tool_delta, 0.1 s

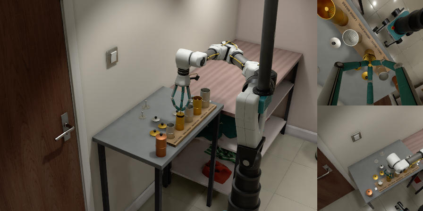R 123 1078 1803, -3 100 -4, -18 -4 -98, 6, tips 0 -10 198, 8 5 198, -8 5 198. Base. Camera 1223, 0 51 86, 100 0 0

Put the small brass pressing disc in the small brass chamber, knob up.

R500499502501500500494t500513495i483488492m514491494 B500500500
